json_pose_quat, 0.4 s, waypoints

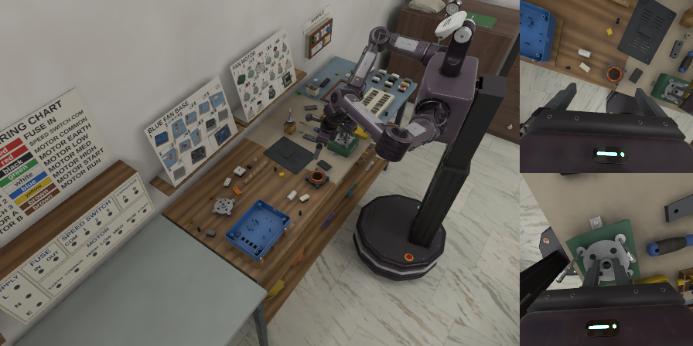R 423 -4 73, 0 0 -100, 89 -45 0, 25. L 462 312 283, 20 0 -98, 0 -100 0, 110. Base. Camera 172 1425 1440, 31 -58 -76, -91 -41 -6
{"right": {"position": [0.423, -0.004, 0.073], "rotation": [0.003, -0.852, -0.523, 0.000], "gripper": 0.025}, "left": {"position": [0.462, 0.312, 0.283], "rotation": [0.000, 0.995, 0.000, 0.103], "gripper": 0.110}, "base": [0.000, 0.000, 0.000]}

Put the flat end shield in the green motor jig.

{"right": {"position": [0.423, -0.003, 0.071], "gripper": 0.040}}
